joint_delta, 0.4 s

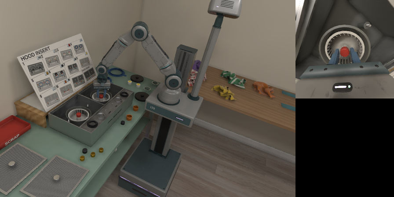R joints 69 38 0 112 0 30 -110, 231 -442 909, 0 0 -100, 65 -76 0, 35. Torso joints 591. Base. Camera 1362 277 1834, -79 -26 -56, -41 90 16

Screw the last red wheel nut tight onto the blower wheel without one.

R600506627502341508142500
